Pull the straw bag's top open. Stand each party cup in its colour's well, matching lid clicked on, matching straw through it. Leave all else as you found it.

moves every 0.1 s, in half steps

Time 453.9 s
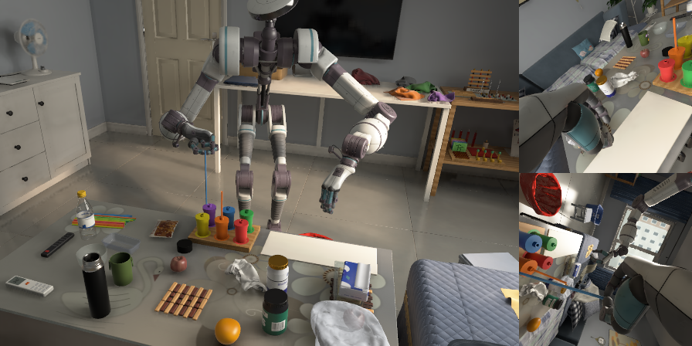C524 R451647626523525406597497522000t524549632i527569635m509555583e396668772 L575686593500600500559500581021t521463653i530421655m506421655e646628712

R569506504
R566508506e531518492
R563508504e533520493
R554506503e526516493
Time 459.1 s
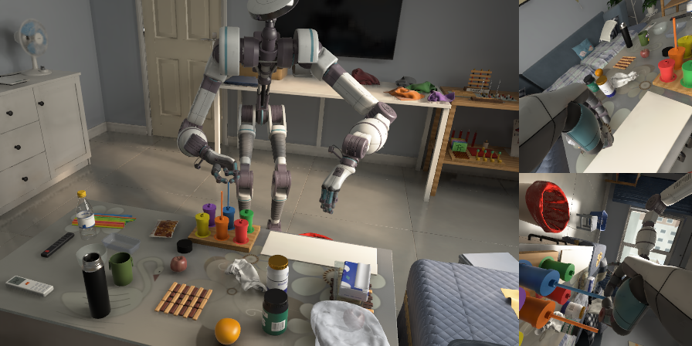C524 R473679628522538410597495522000t524545633i528572635m509554586e408674775 L575686593500600500559500581021t521463653i530421655m506421655e646628712

Rm500500506
hold
Rt500499500m500500502
hold
Rm500500501
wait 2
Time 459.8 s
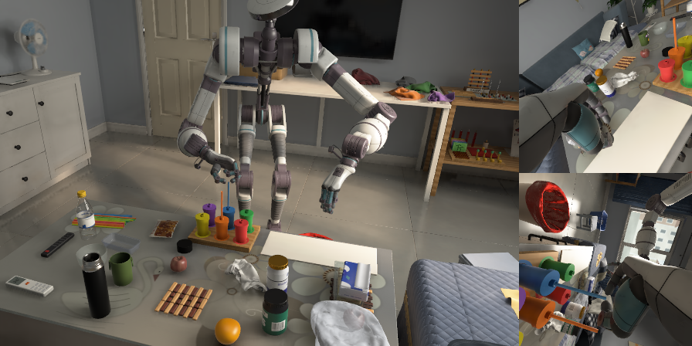C524 R473679628522538410597495522005t524540633i527576635m509554592e408674775 L575686593500600500559500581021t521463653i530421655m506421655e646628712

R499496504
R497490509
R491486518
R485484524501502498500
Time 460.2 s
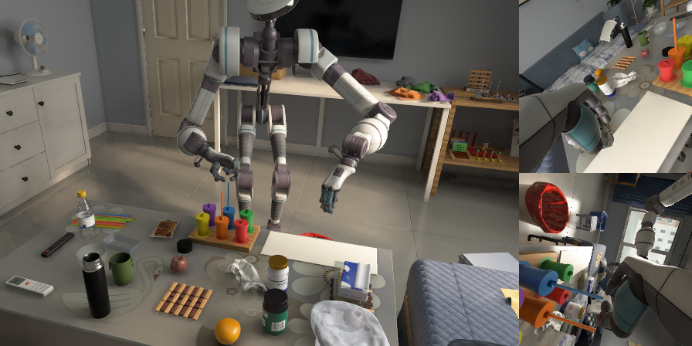C524 R472677630522538410597495522005t524540633i527576635m509554593e407673777 L575686593500600500559500581021t521463653i530421655m506421655e646628712

R467484524503506497500
R452484520507510494500e490490533
R433494513508514490500e492490533
R419500506511518489500e493490531
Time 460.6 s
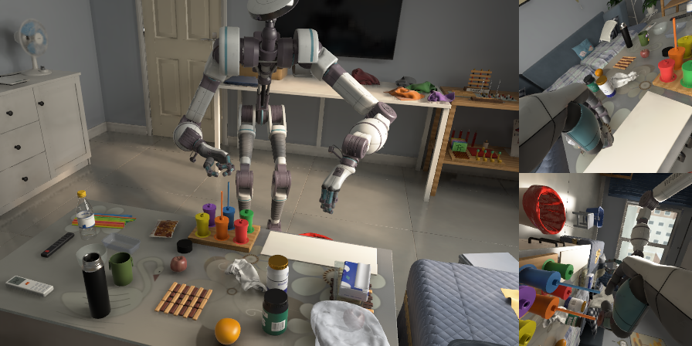C524 R462675634518541411598490515005t524540633i527576635m509554593e405671784 L575686593500600500559500581021t521463653i530421655m506421655e646628712

R405508497512522490500e492490527
R397512491513524488500e492492521
R392516492514524486500e493492519
R393518494514526486500t500502500i500498500
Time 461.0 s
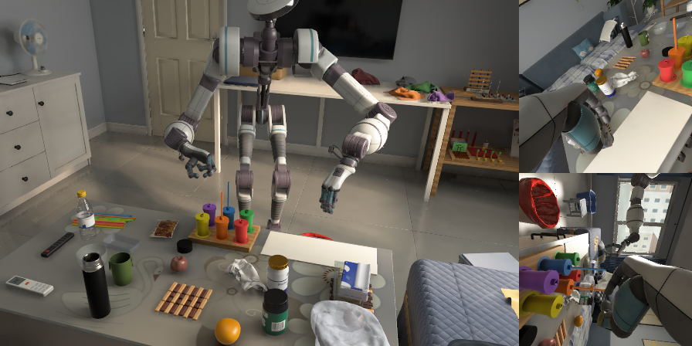C524 R440677633508549413598480498005t524540633i527576635m509554593e402669789 L575686593500600500559500581021t521463653i530421655m506421655e646628712

R394520497514528486500t500501500
R396524499514528484500t500502499i500498499m500500499
R397526502514528484500t500501500i500499500m500500501
R396528504516530485500t499500500e502498511
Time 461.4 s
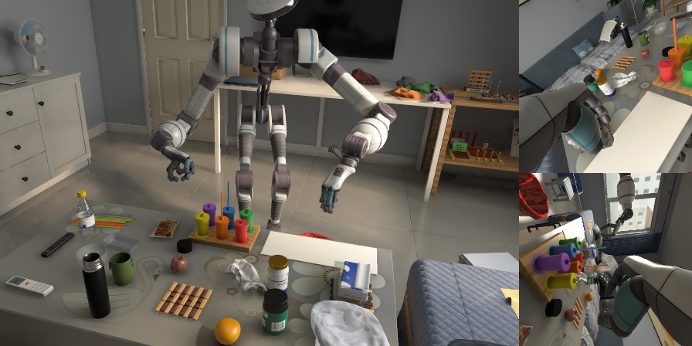C524 R417683633498558418592470476002t524542633i527574635m509554592e401667792 L575686593500600500559500581021t521463653i530421655m506421655e646628712

R397530506516530485500t500501500i500498500m500500499e501500509
R397532506517530483500i500499500m499500500e497498507
R397532508517530483500t501500500e492494504
R397530508518532485500t500502499i500498499m500500499e490494498
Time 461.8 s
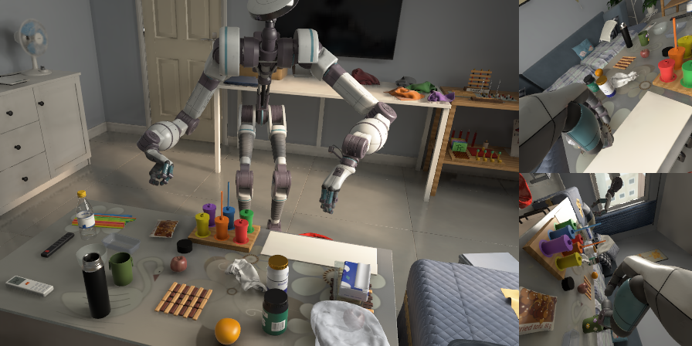C524 R394690635489569428580463453001t524542633i527573635m508554593e400667793 L575685593500600500559500581021t521463653i530421655m506421655e646628712

R397532508518532485500t500501500i500499500m500500501
R397530506516530485500t499500500m501500500
R395530506517530483500t500502500i500498500m500500498
R395530506517530483500t500500501i500499500m500501500
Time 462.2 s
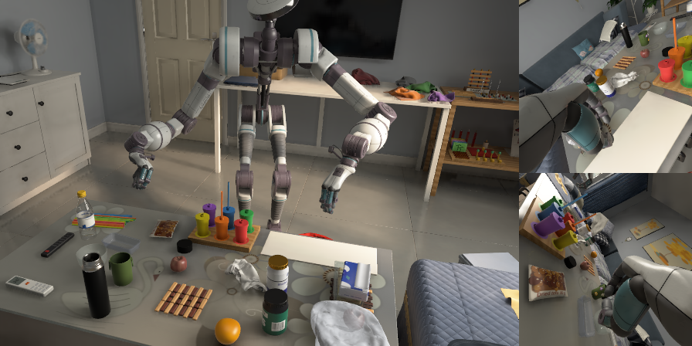C524 R372697637484579441563462432000t524543633i527572635m509554592e397665791 L575686593500600500559500581021t521463653i530421655m506421655e646628712

R395532506516530485500t500501500m500500501e481492478
R395530506518530485500e480492473
R395530506519530484500t500501500
R395532506518530485500
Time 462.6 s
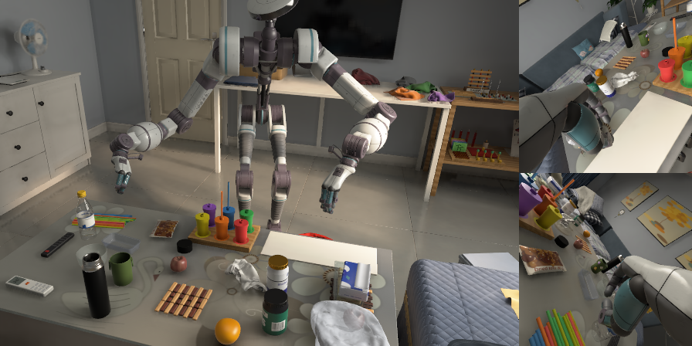C524 R349704639484588456542465416000t524544633i527571635m509554593e391663785 L575686593500600500559500581021t521463653i530421655m506421655e646628712

R393532505516530485500
R395532508516530485500
R395530506518530485500
R393532505519530484500e466480447
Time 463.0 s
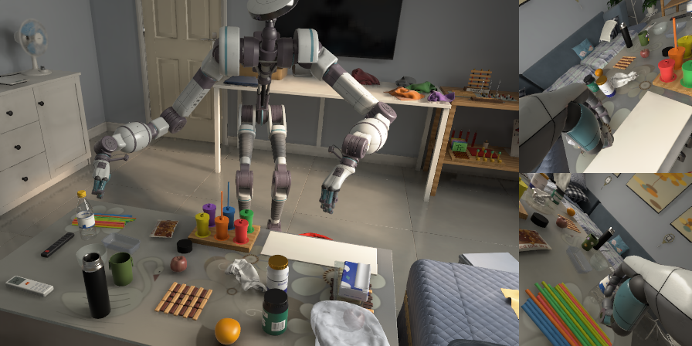C524 R327711641487595470518473405000t524545633i527571635m509554593e384659777 L575686593500600500559500581021t521463653i530421655m506421655e646628712

R393532505519530484500e465478440
R393532505518530485500
R400534505518528487500
R411538505515524489500
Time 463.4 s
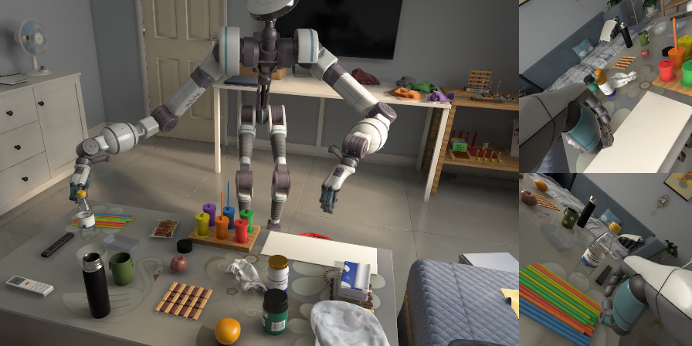C524 R304719643495599485495485401000t524545633i527571635m509554593e376653763 L575685593500600500559500581021t521463653i530421655m506421655e646628712

R428542505512520492500
R445544503509516493500
R468542501508510496500
R483538500
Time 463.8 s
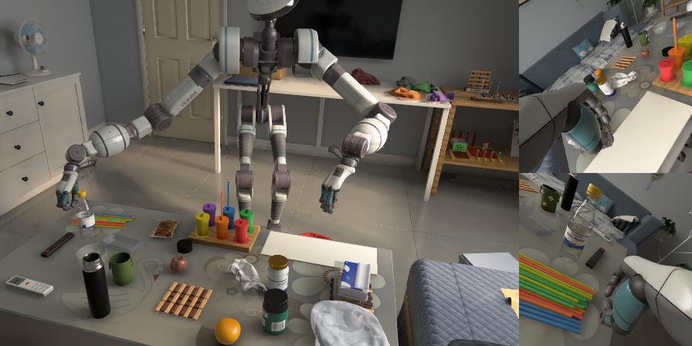C524 R292728644500600492482492402000t524545633i527571635m509554593e372648750 L575686593500600500559500581021t521463653i530421655m506421655e646628712

R494528500501502503500
R498520499
R501510498
hold
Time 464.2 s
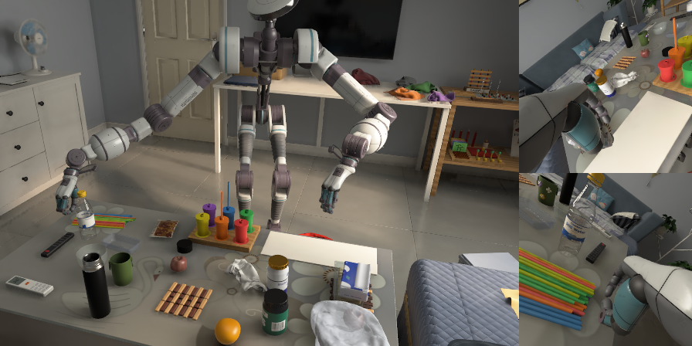C524 R291732644500600493481493402000t524545633i527571635m509554593e373648747 L575686593500600500559500581021t521463653i530421655m506421655e646628712

hold
hold
R501506485
R502512471
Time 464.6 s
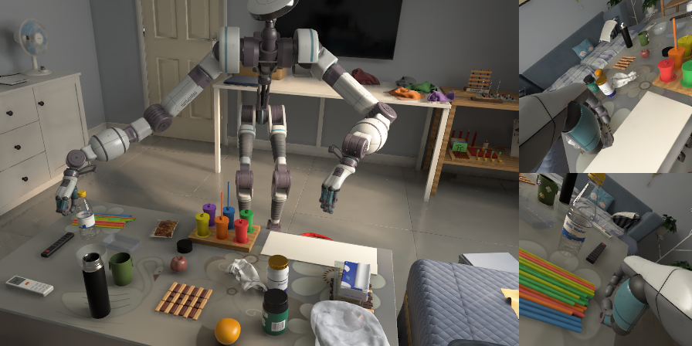C524 R292733642499600493481493402000t524545633i527571635m509554593e373648745 L575685593500600500559500581021t521463653i530421655m506421655e646628712

R504520465500498500500
R507522470
R508516484
R508508495
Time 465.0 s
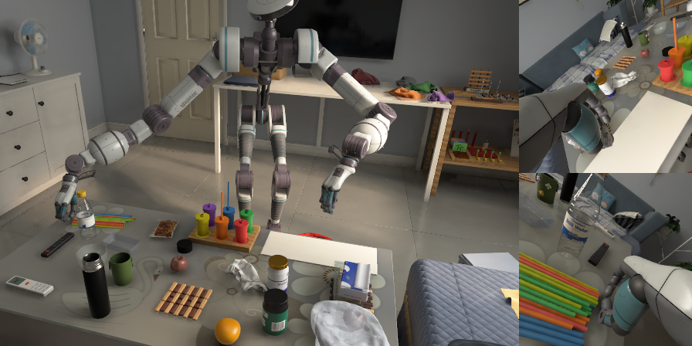C524 R293737637500600493482493402000t524545633i527571635m509554593e374647737 L575686593500600500559500581021t521463653i530421655m506421655e646628712

hold
hold
hold
R504502500
R509502499
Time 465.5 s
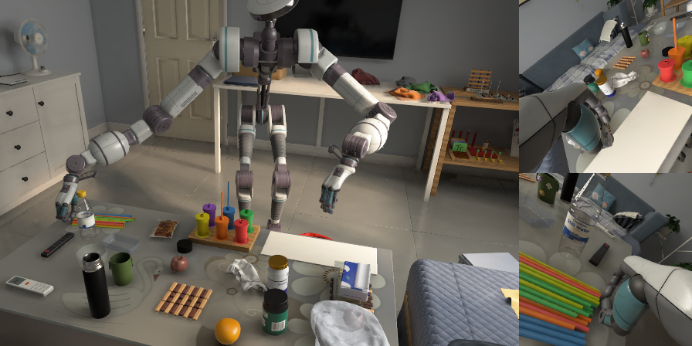C524 R294737637499600493482493402000t524545633i527571635m509554593e374648738 L575686593500600500559500581021t521463653i530421655m506421655e646628712

R515502499
R522500500
R526500499
R524498498
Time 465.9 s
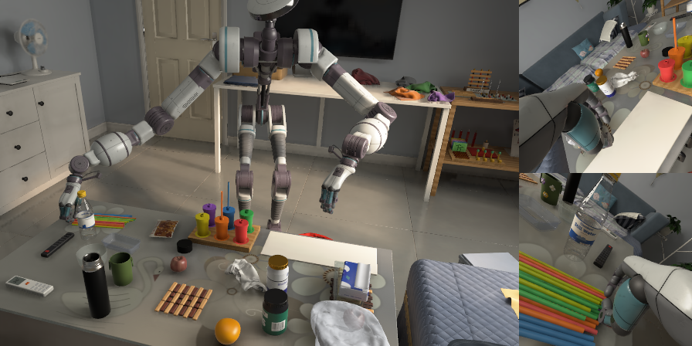C524 R298737637499600493482493402000t524545633i527571635m509554593e376650742 L575686593500600500559500581021t521463653i530421655m506421655e646628712

R522500498
R516502497
R509504499
hold
